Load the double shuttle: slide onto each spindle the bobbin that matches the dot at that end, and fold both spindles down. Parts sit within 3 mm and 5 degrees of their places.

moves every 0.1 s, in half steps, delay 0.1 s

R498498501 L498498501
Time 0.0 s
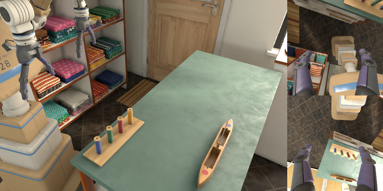C537 R415604408500600500527500596126t500426646i500574647e362531386 L439608486500600500473500404126t500575646i500426647e407534534

B501500497
B503502490
B506504479
B510505469
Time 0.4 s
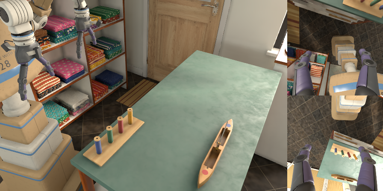C537 R414604405500600500530500595126t500426646i500574647e360531386 L440608483500600500470500405126t500575646i500426647e410534532

B513506460
L498498501 B516508449
B518509442
B521509436
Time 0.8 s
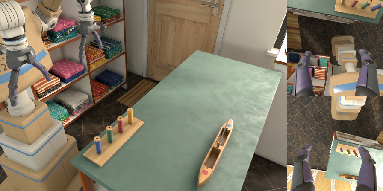C537 R411604396500600500543500590126t500426646i500574647e355531384 L448608470500600500456500410126t500575646i500426647e425534522

B523510430
B524511423
B525511421
B525511421
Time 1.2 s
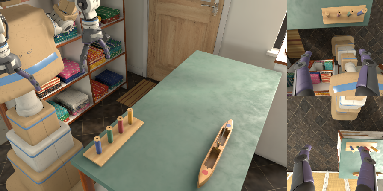C537 R403604383500600500562500578126t500426646i500574647e345531384 L456608446500600500437500422126t500575646i500426647e445534502

B526512419
B525512421
B524511425
B523510428
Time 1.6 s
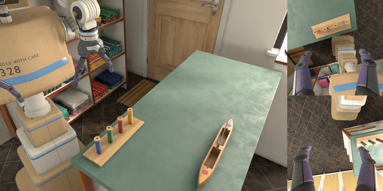C537 R392604371500600500579500561126t500426646i500574647e336531385 L458608421500600500421500439126t500575646i500426647e460534478

B522510433
B519509439
B516508449
B514507457
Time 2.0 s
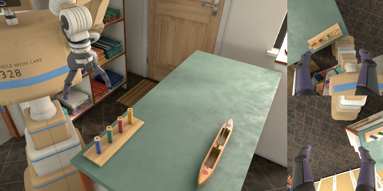C537 R381604364500600500589500546126t500426646i500574647e328531388 L455608400500600500411500455126t500575646i500426647e468534456

B511505466
R499498503 B507504476
B504502486
hold
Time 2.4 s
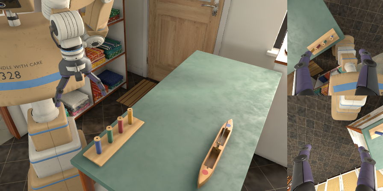C537 R376604362500600500592500539126t500426646i500574647e326531390 L453608392500600500408500462126t500575646i500426647e470534447

hold
hold
hold
L504504507501494502500t500496500i500505500
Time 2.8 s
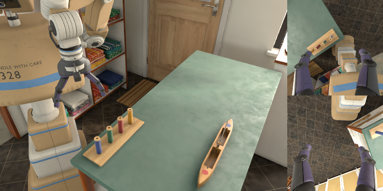C537 R376604362500600500592500539126t500426646i500574647e326531390 L452608392500600500408500462126t500575646i500426647e470534447

L511508513502488506500t500488500i500512500
L520516523506478511500t500488500i500512500
L529526533507468517500t500490500i500511500
L539536542509458522500t500493500i500511500
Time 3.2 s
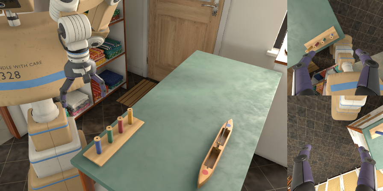C537 R376604362500600500592500539126t500426646i500574647e326531390 L456612396492600503415495448106t500562646i500439647e479537449

L548544552512448525500t500495500i500511500
L554548556516442529500t500495500i500511500
L555550558516440529500t500494500i500511500
L553550559514442529500t500493500i500511500
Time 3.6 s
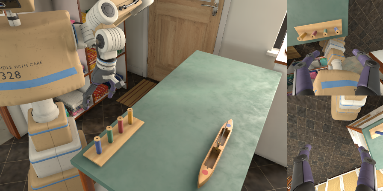C537 R376604362500600500592500539126t500426646i500574647e326531390 L467622407470595504446487417086t500555646i500452647e501550459

L551550559514442529500t500492500i500511500
L550548557516442529500t500492500i500512500
L549548555515442527500t500492500i500512500
L547552554513442527500t500492500i500511500
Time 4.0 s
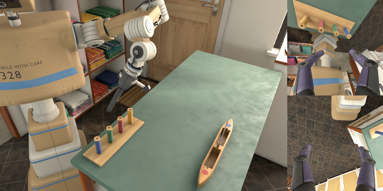C537 R376604362500600500592500539126t500426646i500574647e326531390 L478633419449586496490489401063t500545646i500465647e516568478

L539552550512448524500t500492500i500505500
L528552541511460520500t500489500i500504500
L518552530509468514500t500488500
L508546518505478509500t500492498i500514496
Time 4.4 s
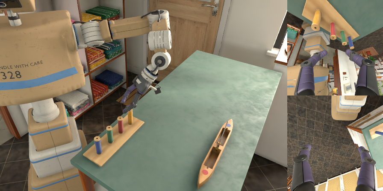C537 R376604362500600500592500539126t500426646i500574647e326531390 L485645428439578484523498403045t500533647i500471647e519582494

L499536511504488505500t500496500i500501500
L493524504i500498500
L494516500
L496506499t500499500
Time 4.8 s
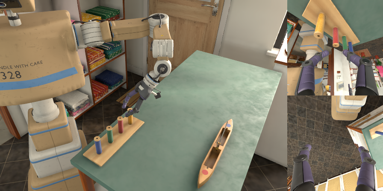C537 R376604362500600500592500539126t500426646i500574647e326531390 L485652429438576482529501404039t500529646i500473646e519585495

L496500501
hold
hold
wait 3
L496494501
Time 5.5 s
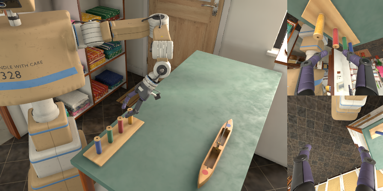C537 R376604362500600500592500539126t500426646i500574647e326531390 L485652429438577482529500404040t500529646i500472646e519585495

L494492500
hold
hold
L499498503
hold
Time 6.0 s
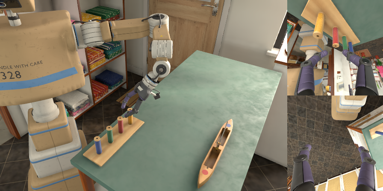C537 R376604362500600500592500539126t500426646i500574647e326531390 L485652429438577482528500404040t500529646i500472646e519585495

L494504500
L491510497497500499500
L486522494
L481532494
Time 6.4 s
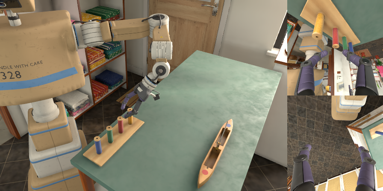C537 R376604362500600500592500539126t500426646i500574647e326531390 L484654428439577481528499404040t500528646i500472646e519586495

L479534494
L482530495
L485524499
L489514499
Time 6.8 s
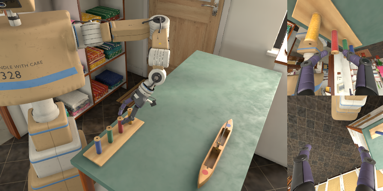C537 R376604362500600500592500539126t500426646i500574647e326531390 L480661426438577482528500404040t500528646i500472646e519587492

L494506500
L496500501
hold
Lt500495500i500504500
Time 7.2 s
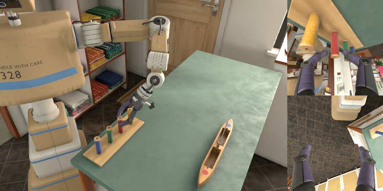C537 R376604362500600500592500539126t500426646i500574647e326531390 L479663426439577481528499404040t500528646i500472646e519587492

Lt500488500i500512500
Lt500488500
Lt500498500i500505500
Lt500495498i500507498
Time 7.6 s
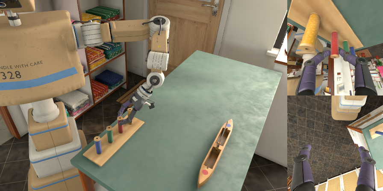C537 R376604362500600500592500539126t500426646i500574647e326531390 L479663426439577481529499404021t500518646i500481647e519587492

Lt500489496i500516494
Lt500481493i500525489
hold
Lt500483493i500525489
hold
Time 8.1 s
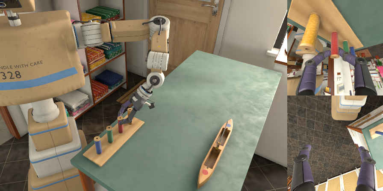C537 R376604362500600500592500539126t500426646i500574647e326531390 L479663426439577481529499404017t500516646i500483646e519587492

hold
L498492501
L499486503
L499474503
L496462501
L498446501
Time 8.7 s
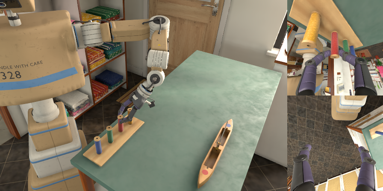C537 R376604362500600500592500539126t500426646i500574647e326531390 L479660426439577481529499404017t500516646i500483646e519587494

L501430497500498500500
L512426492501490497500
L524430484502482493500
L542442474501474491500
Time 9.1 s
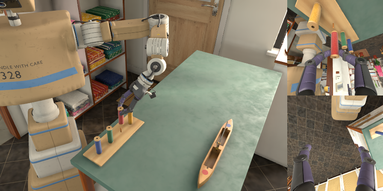C537 R376604362500600500592500539126t500426646i500574647e326531390 L482646425441578478534499406017t500516646i500483646e519584496

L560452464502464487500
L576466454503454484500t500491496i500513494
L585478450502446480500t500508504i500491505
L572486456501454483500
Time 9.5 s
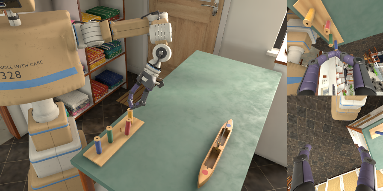C537 R376604362500600500592500539126t500426646i500574647e326531390 L497637416458583464560496420000t500507642i500495642e518581495

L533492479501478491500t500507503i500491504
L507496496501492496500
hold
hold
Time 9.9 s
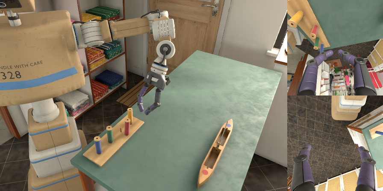C537 R376604362500600500592500539126t500426646i500574647e326531390 L504636412469586459571493430011t500515646i500487646e519581494

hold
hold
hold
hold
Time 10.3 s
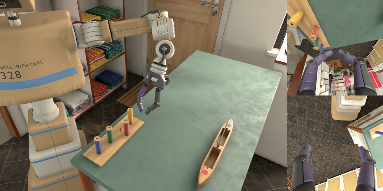C537 R376604362500600500592500539126t500426646i500574647e326531390 L504636412469586459571492430012t500515646i500486646e518581494

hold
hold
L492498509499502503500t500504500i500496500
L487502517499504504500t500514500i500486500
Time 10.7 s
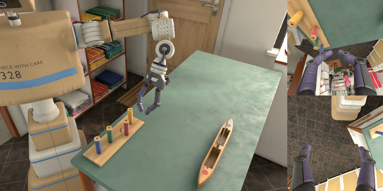C537 R376604362500600500592500539126t500426646i500574647e326531390 L504636412469586459571492430012t500515646i500486646e518581495

L480508528498508507500
L472512538497512511500
L465520547497514516500
L460526551495514516500
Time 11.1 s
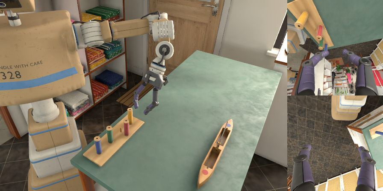C537 R376604362500600500592500539126t500426646i500574647e326531390 L499639418460582460567496426038t500528646i500473646e518586502

L462534544496514514500
L468536531497510509500
L478534516498506507500
L483530506
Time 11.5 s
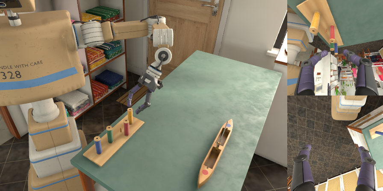C537 R376604362500600500592500539126t500426646i500574647e326531390 L492647426450577461561499420039t500528646i500472646e516591508

L488522502
L492512501
L496504501500500500500
L498500501
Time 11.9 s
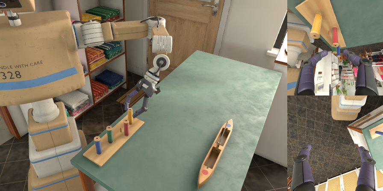C537 R376604362500600500592500539126t500426646i500574647e326531390 L490652427449577462560500420039t500528646i500472646e516592508

hold
hold
hold
L496502499
L493510498
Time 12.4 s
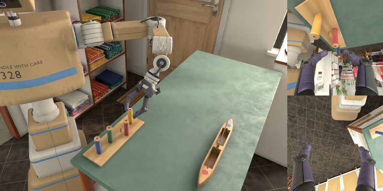C537 R376604362500600500592500539126t500426646i500574647e326531390 L490652426448577462560500420039t500528646i500472646e516592508

L490518495
L487524494
L487526492
L487526494
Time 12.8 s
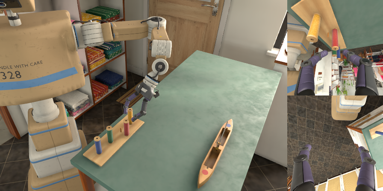C537 R376604362500600500592500539126t500426646i500574647e326531390 L489657425448577462560500420039t500528646i500472646e517591505

L487526494
L487522494
L490516495
L493508498
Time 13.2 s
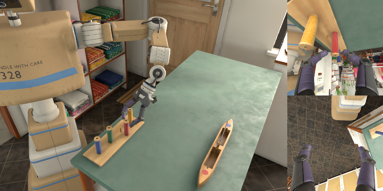C537 R376604362500600500592500539126t500426646i500574647e326531390 L486663423448577462560500420039t500529646i500472646e518591503

L496502501
L496498501
hold
Lt500494500i500505500
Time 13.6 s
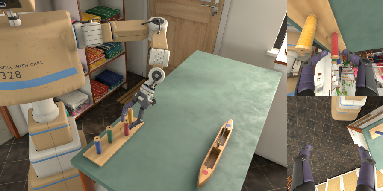C537 R376604362500600500592500539126t500426646i500574647e326531390 L486664423448577462560500420039t500529646i500472646e518592503

Lt500488500i500511500
Lt500488500i500511500
Lt500498500i500502500
Lt500496499i500508498
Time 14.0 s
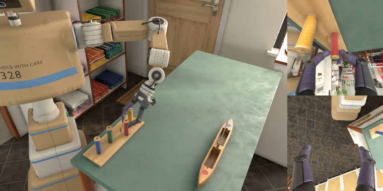C537 R376604362500600500592500539126t500426646i500574647e326531390 L486664423448577462560500420022t500519646i500480647e518592503

Lt500489495i500517493
Lt500482493i500526489
Lt500483493
hold
